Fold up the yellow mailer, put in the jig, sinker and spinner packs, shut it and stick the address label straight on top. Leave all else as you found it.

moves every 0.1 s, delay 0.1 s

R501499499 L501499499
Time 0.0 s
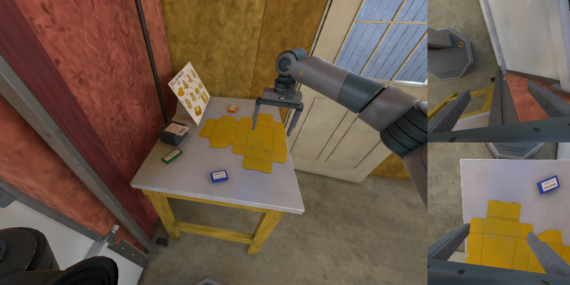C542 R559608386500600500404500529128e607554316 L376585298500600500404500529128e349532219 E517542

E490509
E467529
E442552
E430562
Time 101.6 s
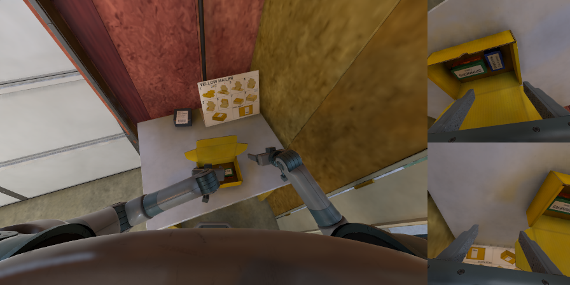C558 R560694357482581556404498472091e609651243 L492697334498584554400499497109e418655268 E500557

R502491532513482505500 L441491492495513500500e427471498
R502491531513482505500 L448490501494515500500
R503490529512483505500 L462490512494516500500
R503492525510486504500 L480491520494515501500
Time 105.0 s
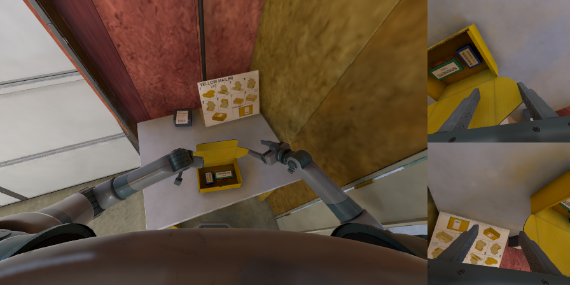C558 R555690363457565563418502443090e625641246 L475693342504590543401499510085e397644277 E500557

R474498482 L511497496499480500500
R475498486 L508498495497484499500
R479498490 L505498496496489499500
hold
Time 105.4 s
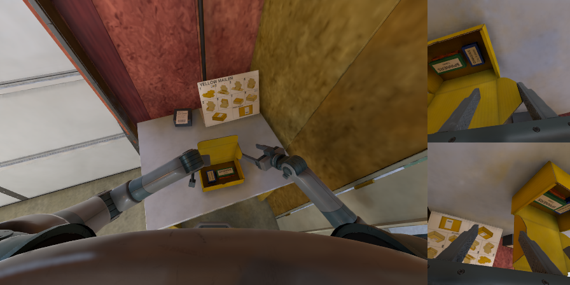C558 R547690357456565562418500442091e620645242 L479692341494591542401500487084e409649276 E500557

L501498498
hold
hold
L501498499500500500460
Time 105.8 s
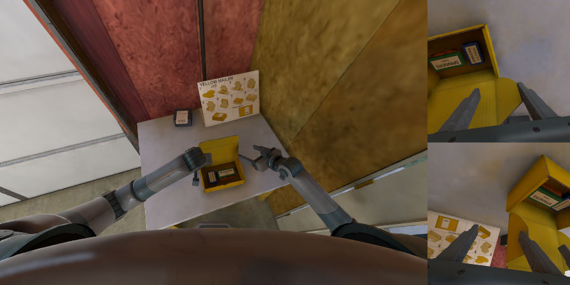C558 R544690356456565562418500442091e618646241 L480692341493592539402500482084e412650276 E500557

L501498499500500500460
L501498499500500500460
L501499499500500500460
L500499499501500500467
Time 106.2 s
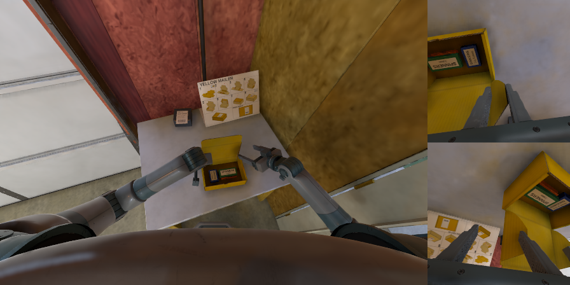C558 R544690356456564562418500442091e618646241 L480692341493592539402500482033e412650276 E500557

hold
L499500498
R502501499500498500500 L503501494504498501500
R505502498500496500500 L507503489508495502500
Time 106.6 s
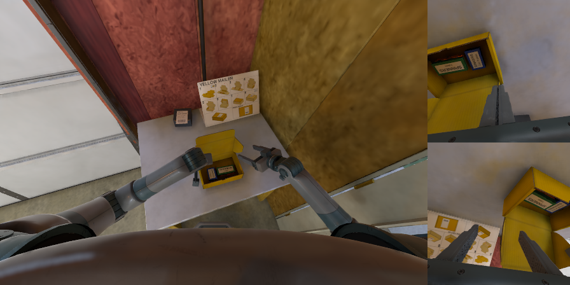C558 R544690356456564562418499442091e618646241 L480692341493592540402500483002e412650276 E500557

R507503498501494500500 L510504485511494502500
R508504496500494500500 L511505483512494502500
R507506492 L509506484515496503500e507508480
R505508488500497500500 L507508485518498504500e503507479
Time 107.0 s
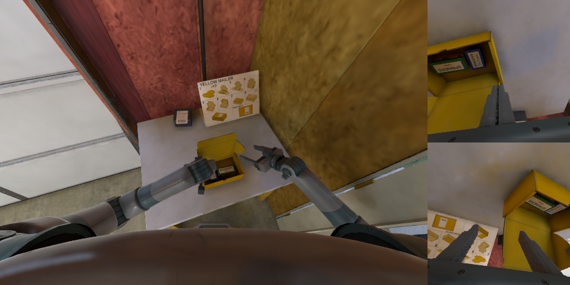C558 R546691355452564560421500438091e623643243 L483693337488587548403499477002e415653271 E500557

R503510485 L504510487521499504500e499506477
R502512484 L502511488522500504500e498507476
R502513485 L502512488522500504500e499506476
R502514486 L502512489522501504500e501506478
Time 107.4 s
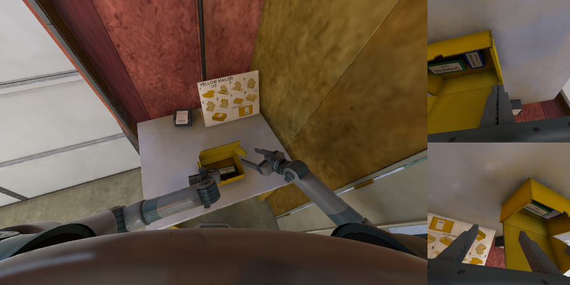C558 R547694352451564559423500436091e626641241 L485697333482573566403499474002e416656264 E500557

R502515487 L502513490521501504500e503505480
R502515488 L501514491522501504500e505505482
R502516489 L500517492522500504500e508505485
R504515492 L499521493521501504500
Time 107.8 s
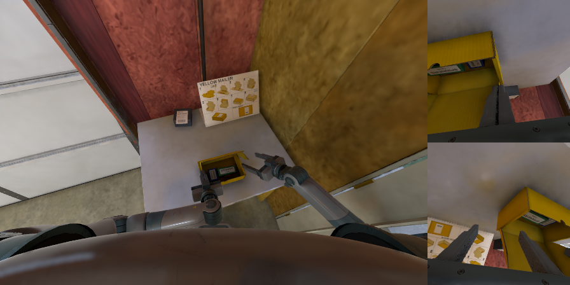C558 R548699348451564559423500436091e626641238 L486699330478555581403499475002e418658258 E500557

R513507498 L498522492514501503500
R521493504500500498500
R522476506502498492500
R515461505504496486500
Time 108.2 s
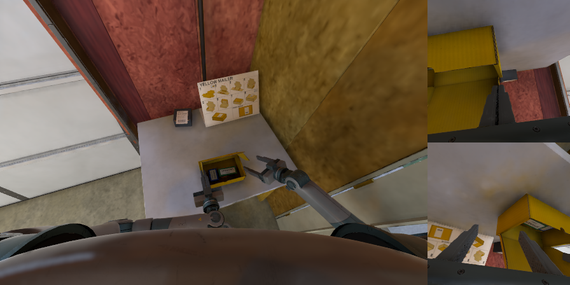C558 R552702347451564559423500436091e628639237 L486700331476533592403500475002e421659256 E500557

R506452503506495481500
R499448502507494479500
R496448502508494478500
R495448502508494477500
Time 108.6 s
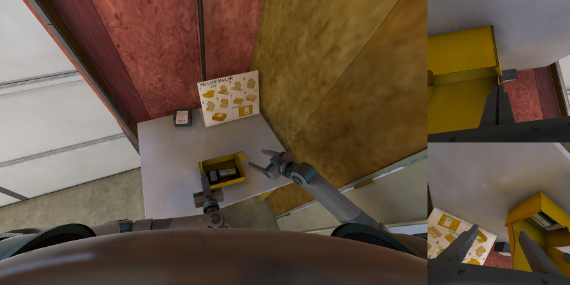C558 R556689348460569560428517433091e631636238 L486700331476532592403500475002e421659256 E500557

R495448501508494477500
R493448501507494478500
R483452498506494479500
R470459494505495482500
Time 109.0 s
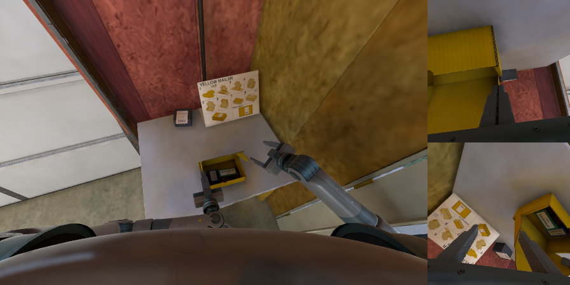C558 R554672348474572564441541431091e630637245 L486700331476532592403500475002e421659256 E500557

R454473488504497488500
R442486484
R435496480
R432499479
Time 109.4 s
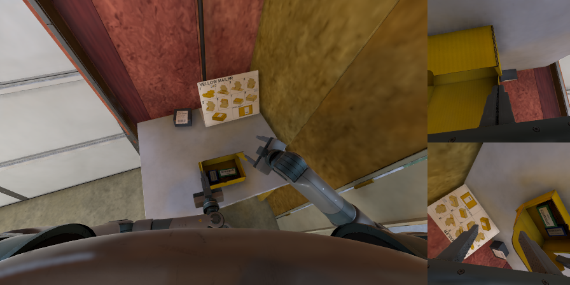C558 R542662345482572567451553431091e617645254 L486700331476532592403500475002e421659255 E500557

R431500479
R434502479
R446509475
R461518471498499500500
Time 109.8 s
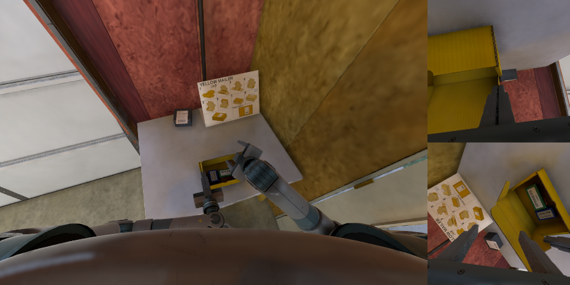C558 R521662339483572568451553431091e595655256 L486700331477532592403500475002e421659256 E500557

R479531472494499499500
R492541477489500498500
R499548486486500497500
R500551494484500496500
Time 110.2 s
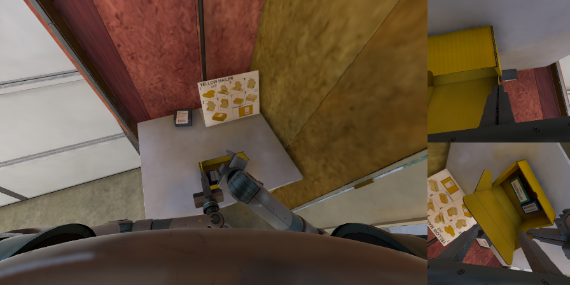C558 R511670330484575564452551428091e587659250 L487701331477532592403500476002e421659256 E500557

R499551503485500497500
R497548511487500498500
R494538522491500499500
R494524525
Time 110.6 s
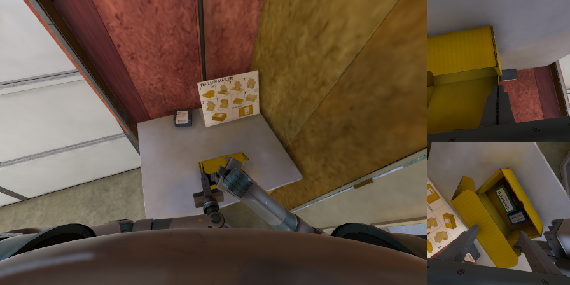C558 R511686330487584552454542422091e585659251 L487701331477532592403499475002e421659256 E500557

R497517512493499499500
R501502497493499500500
R505491482492499500500
R506484478493499500500
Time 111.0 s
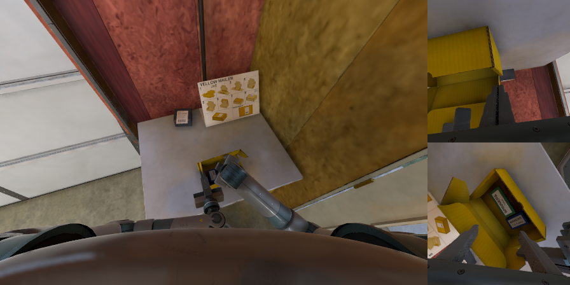C558 R510691334489587548454538420091e583659255 L486701331474532591404498473002e422659256 E500557

R504485484 L501516492
hold
R501496498
hold
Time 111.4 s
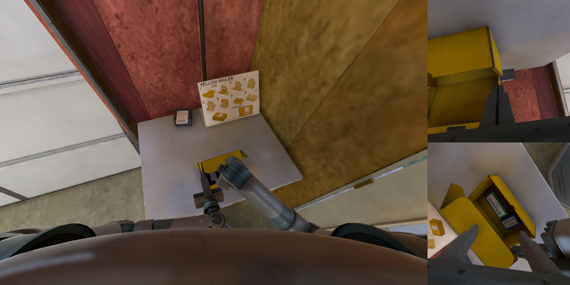C558 R511687328489590543454534418091e583659254 L486701331474532591404499473002e422659256 E500557

hold
hold
hold
hold
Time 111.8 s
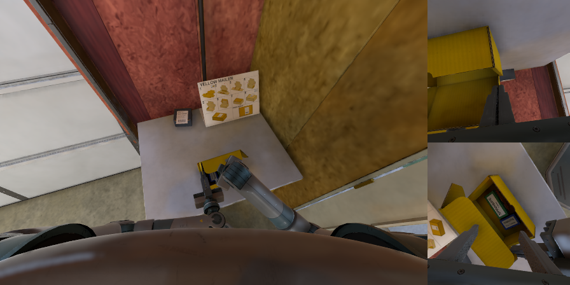C558 R512686328489590543455533417091e583659254 L486701331474532591404498473002e422659256 E500557

hold
L500511495497501498500
R502500500 L500505497498501499500
R511498497 L499502499
R524496494 L499499500498500498500
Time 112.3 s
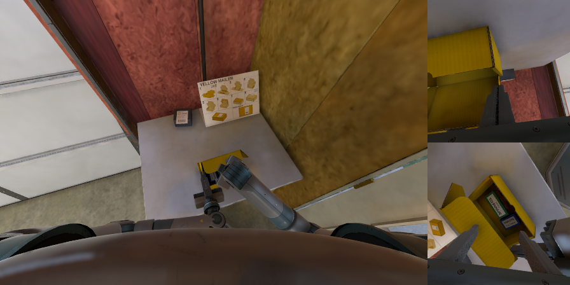C558 R512686328488590543455533417091e583659254 L486700330474532591404498473002e423659255 E500557

R542495492 L498497501496500497500
R553494492500501502500 L498496502494499496500
R556496503502504508500 L499494504492498495500
R552499516503508513500 L500492505489496493500
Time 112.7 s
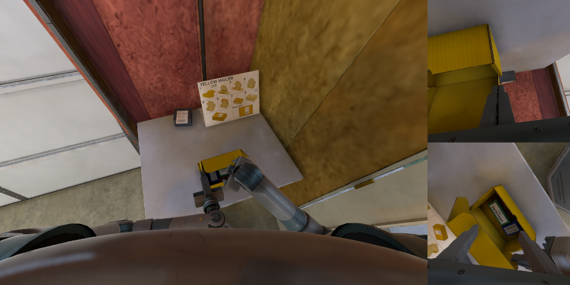C558 R523685326488590543454533417091e594657250 L486699330475537590404498473002e421659255 E500557

R546503527504510518500 L500491507487493492500
R541504532504511519500 L500490508486492491500e507499510
R539505534505511520500 L500491509486492492500
R539504535505512520500 L499492508487494492500
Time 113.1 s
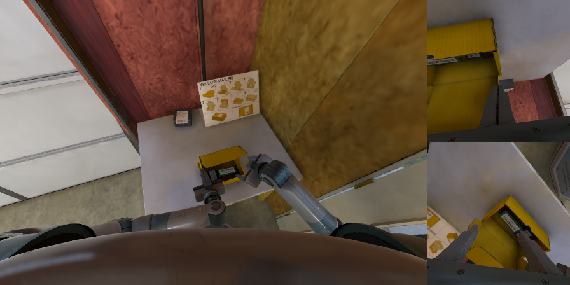C558 R538685333477585547441526423091e611650243 L486697333472551581406501467002e422659257 E500557

R539504535505512520500 L499494505491496494500
R539503535505512520500
R539503536505512520500 L499499500
R537503539505511520500
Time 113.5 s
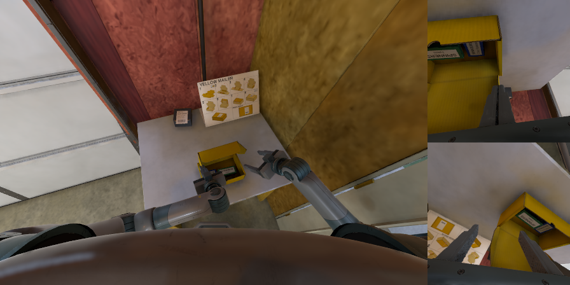C558 R551687345465576554427514433091e621644238 L486694335471562573408502462002e424658260 E500557

R529505547504510517500
R517506554504507512500
R501506555
R487506548501502503500
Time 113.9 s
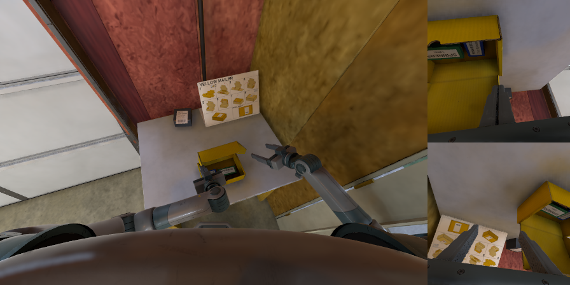C558 R561689360457566562418501442091e625641241 L485694335471562573408502462002e424658260 E500557

R478504526
R476503503
R479502484
R483501476
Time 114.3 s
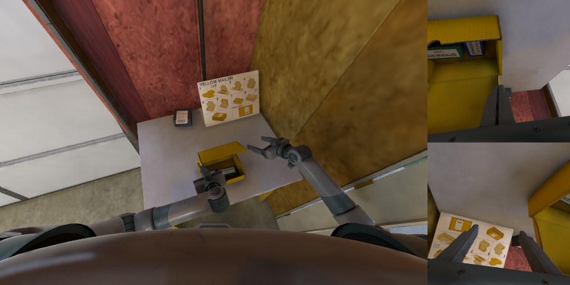C558 R556691371456564563418499443091e619644250 L486694334471562573408502461002e425658259 E500557

R484500476e487509479
R482500478e486509481
R479499482
R478499486
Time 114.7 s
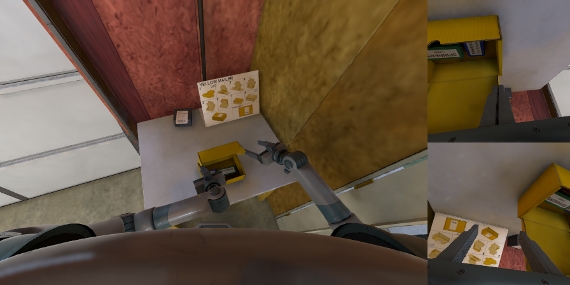C558 R551691364456564563417499444091e615647244 L485694335471562573408502461002e424658260 E500557

R483499491
hold
hold
hold
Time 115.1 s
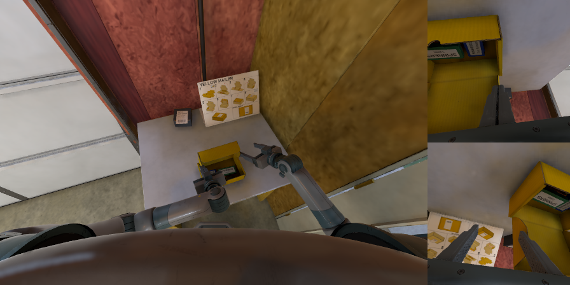C558 R546691360457564563417499444091e612650241 L486694335471562573408502461002e425658260 E500557

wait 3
R498499498 L499500499
hold
hold
R498499498
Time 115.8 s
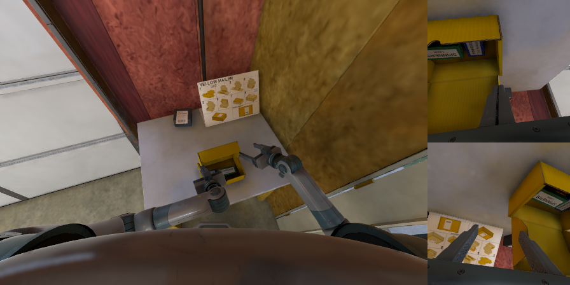C558 R545691360456564563417499444091e611650241 L486694335471562573408502461002e425658260 E500557

hold
hold
hold
L499500499500500499510
L499500499499500499508
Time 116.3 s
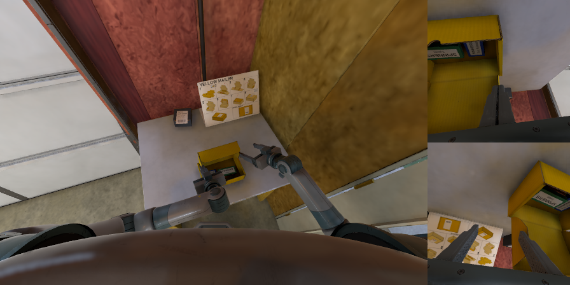C558 R545691360456564563417499444091e611650241 L485694335471562573408502462003e424658260 E500557

hold
L499499500500500499500
L499499500499500499500
L499499501496500498500
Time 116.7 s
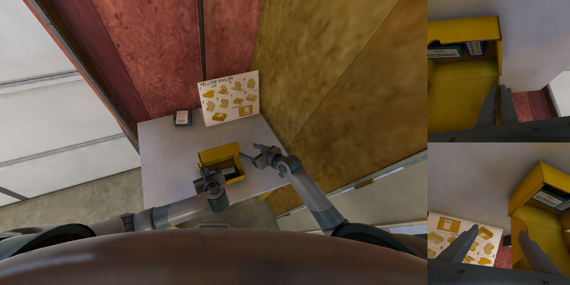C558 R545692360456564563417499444091e611650241 L485695335471562573408502461009e424658260 E500557

L498499501492499497500
L498498503488499495500
L498498503485499494500
L499498504483500494500e501497515
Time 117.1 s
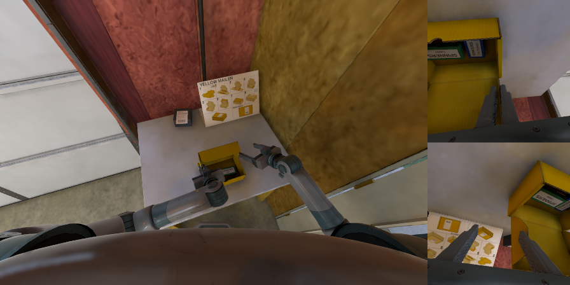C558 R545691360457564563417499444091e611650241 L485695336473570566408502460009e424658261 E500557

L499498503484500494500e501497515
L499498502487500495500
L499498501491500496500
L499498500495500498500
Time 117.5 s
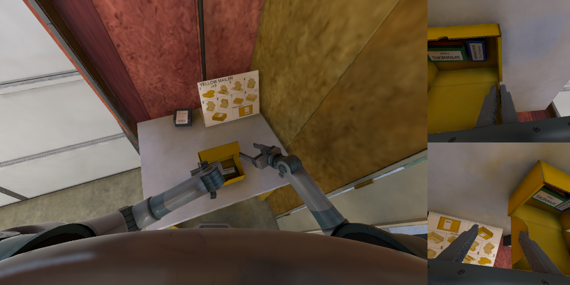C558 R545691360456564563417499444091e611650241 L485694337478582553408501460009e425657265 E500557

hold
hold
hold
L499499499500500500491
hold
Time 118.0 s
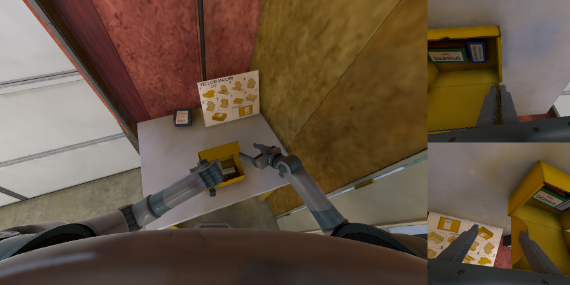C558 R545691360456564563417499444091e611650241 L485694337479584550408501460009e425657266 E500557

hold
hold
R499499498 L500500499501500500500
R501501494501501500500 L500502497505501501500
R503504489501502500500 L501504495510502503500
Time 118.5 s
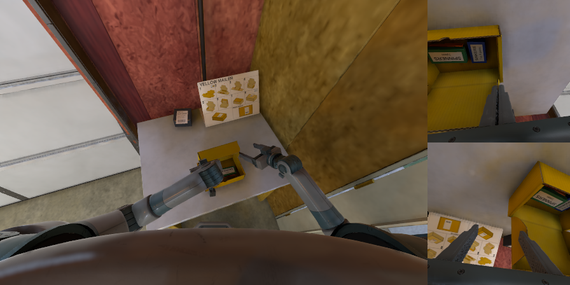C558 R545691360456564563417499444091e611650241 L485694337479584550408501460002e425657266 E500557

R504507486 L501507492514502505500
R504508485 L502508490516501505500
R503509487 L502509490517500505500
R503510488 L502510491517500506500e500503486
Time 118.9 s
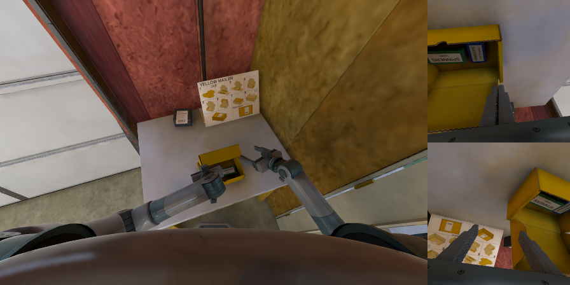C558 R547693356458564564416500445091e611650236 L485696335476575561408501462002e424658262 E500557

R503511489 L502511492517500506500e501503488
R502512490 L502511492517501506500e503502489
R502513490 L501511492517501506500e504503489
R502513490 L501511492517502507500e505502490
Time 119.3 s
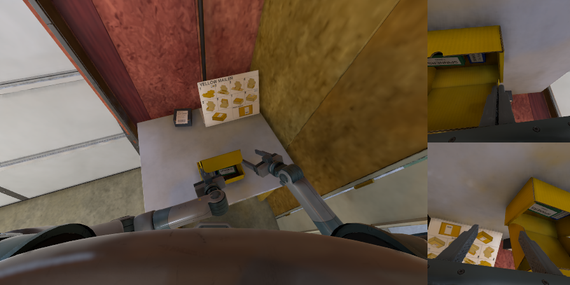C558 R548697353458564564416500445091e612649233 L486699333471560575407503462002e424659257 E500557

R502513491 L501512493516502507500e506502492
R503512492 L501511494515502507500
R511504498 L500508496511502505500
R520494503499500499500 L500504497
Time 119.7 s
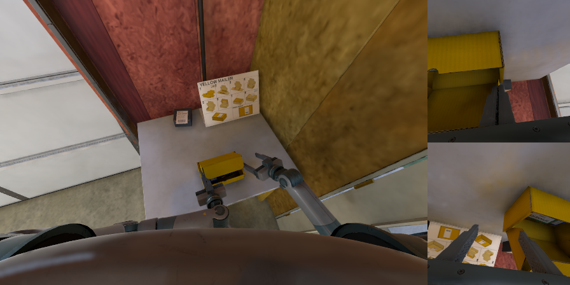C558 R549702351458564564416500445091e612649230 L486704331469542585407502465002e426660254 E500557

R523484504499497494500
R519478501499493489500
R510475497499489484500
R503475494499487481500
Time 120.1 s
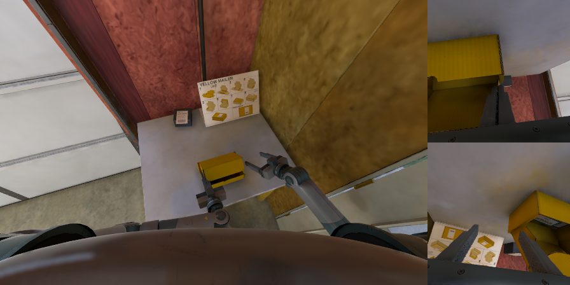C558 R555699351459566563418503443091e619645233 L487705330469537588406501466002e427660253 E500557

R499476492498486480500
R498477491498486480500
R498477491498487480500
R498476491498487481500
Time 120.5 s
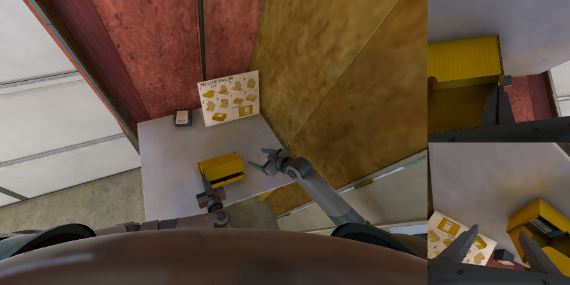C558 R556691349466575556430519431091e625641240 L487705330469537588406501466002e427660253 E500557

R498476491498487480500
R497476491498487481500
R488478488498487482500
R476481485499489484500
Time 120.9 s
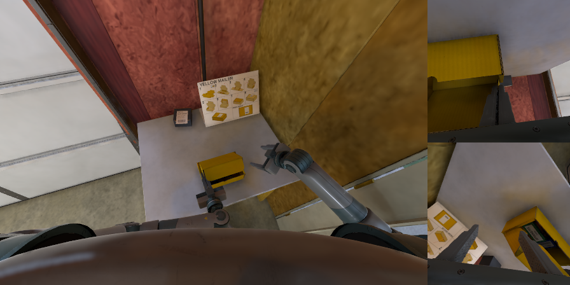C558 R555684347476583550447532422091e627639249 L487705330469537588406501466002e427660253 E500557

R459487482499492489500
R446494480
R438498478
R435500477500500499500e441532505
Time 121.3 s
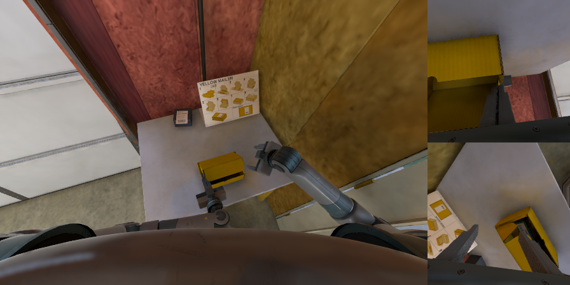C558 R545679341483586547460538416091e620643257 L486705330469537588406501466002e427660253 E500557

R434501477
R436503478
R446509483498500499500
R458516489496500499500
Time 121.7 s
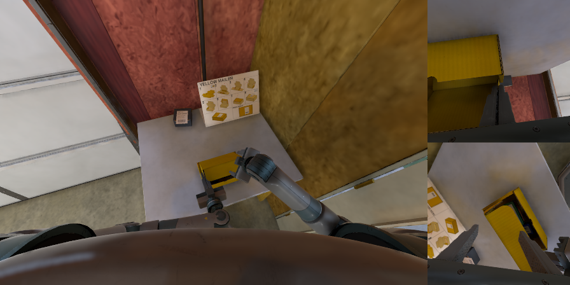C558 R524680334484586547461538416091e601653258 L487705330469537588406501466002e427660253 E500557

R471522495495500499500
R481524498495500499500
R489518499496500499500
hold
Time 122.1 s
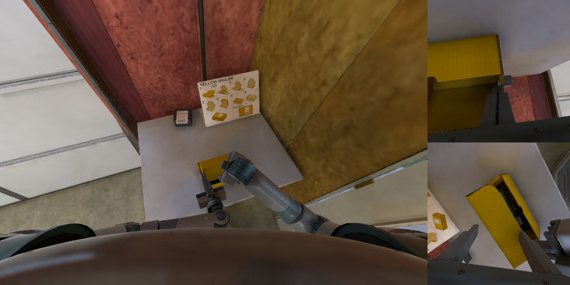C558 R513686331485589543461535415091e589657259 L487705330469537588406501466002e428660253 E500557

hold
R499500499
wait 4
R500500500
hold
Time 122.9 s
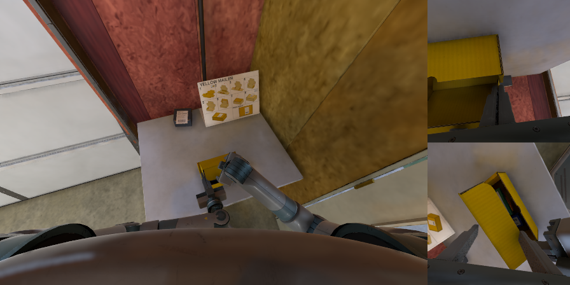C558 R511688331486590541461533414091e588657260 L487705330469537588406501466002e427660253 E500557

hold
R501499500
hold
hold
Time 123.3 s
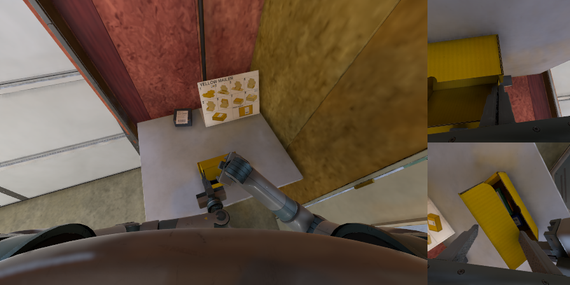C558 R511689332485590541461533414091e588657260 L487705330469537588406501466002e427660253 E500557

hold
L500500499500500499518
hold
hold
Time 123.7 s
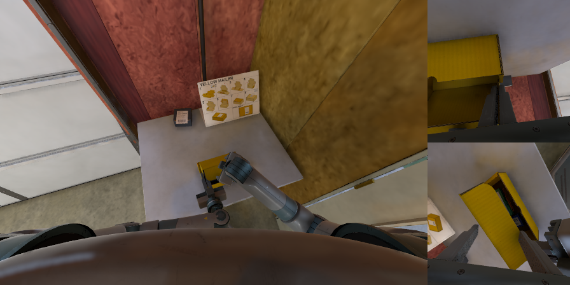C558 R512689332485590541461533414091e588657260 L487705330469537588406501466019e427660253 E500557

hold
L501496493
L505492482
L510485466
